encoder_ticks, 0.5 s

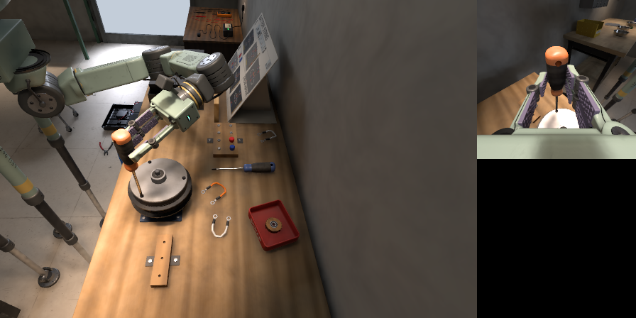R joints -18 95 70 87 19 81 66, 534 -364 258, -76 -57 -32, -60 80 0, 32. Torso joints 596. Camera 649 -766 636, 18 66 -73, 98 -19 7
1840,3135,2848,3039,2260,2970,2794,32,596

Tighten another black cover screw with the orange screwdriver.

1906,3132,2853,2957,2254,3072,2830,0,595
